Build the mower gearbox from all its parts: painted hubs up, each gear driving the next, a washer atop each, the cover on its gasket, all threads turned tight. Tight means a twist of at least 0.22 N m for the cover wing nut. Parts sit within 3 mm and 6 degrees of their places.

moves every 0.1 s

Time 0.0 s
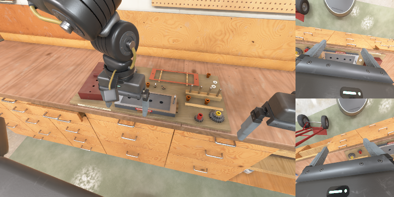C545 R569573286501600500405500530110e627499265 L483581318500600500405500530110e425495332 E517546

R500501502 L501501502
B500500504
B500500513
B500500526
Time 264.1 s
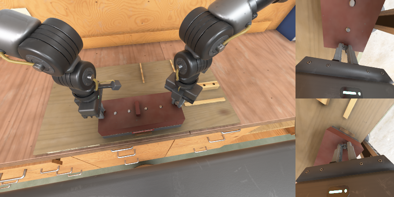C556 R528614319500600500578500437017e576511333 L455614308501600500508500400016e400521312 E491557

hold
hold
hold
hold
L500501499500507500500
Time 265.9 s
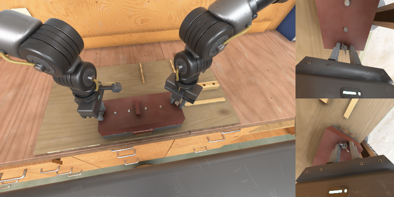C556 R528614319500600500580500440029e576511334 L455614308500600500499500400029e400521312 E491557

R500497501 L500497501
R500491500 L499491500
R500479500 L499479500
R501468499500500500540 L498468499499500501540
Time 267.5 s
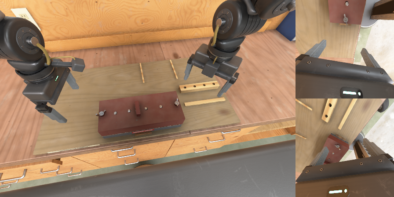C556 R545589322500600500580500440110e602496315 L438590305500600500499500400110e382501291 E491557

hold
hold
hold
hold
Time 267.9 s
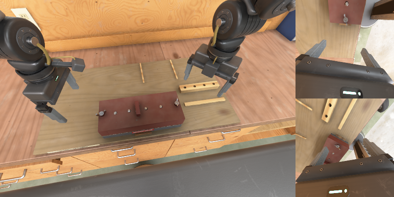C556 R545589322500600500580500440110e602496315 L438590305500600500499500400110e382501291 E491557

hold
hold
hold
hold
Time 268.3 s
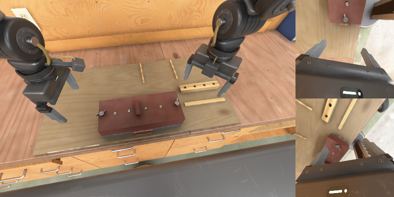C556 R545589322500600500580500440110e602496315 L438590305500600500499500400110e382501291 E491557

done
